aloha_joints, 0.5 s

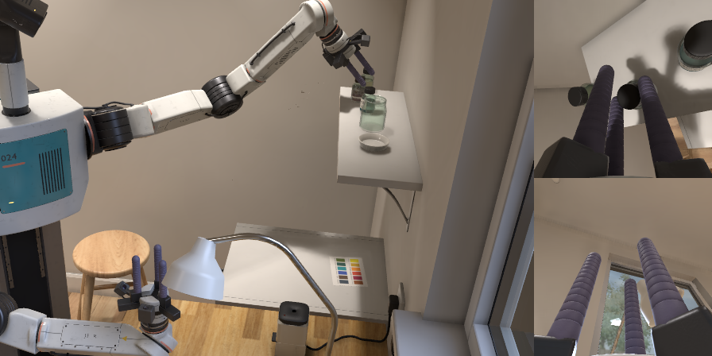R joints 38 -1 124 65 66 -111 -34, 578 82 370, 0 0 100, -35 -94 0, 52. L joints 115 93 118 73 -88 -125 -147, 376 915 564, 33 58 -75, 56 -76 -33, 35. Torso joints 707. Camera 1595 -473 1202, -67 57 -48, 62 78 5
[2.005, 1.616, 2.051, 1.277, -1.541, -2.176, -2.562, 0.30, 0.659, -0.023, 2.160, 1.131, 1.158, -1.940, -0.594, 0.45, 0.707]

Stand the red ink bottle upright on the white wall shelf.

[2.006, 1.615, 2.052, 1.275, -1.540, -2.180, -2.561, 0.51, 0.659, -0.023, 2.160, 1.131, 1.158, -1.940, -0.593, 0.45, 0.707]
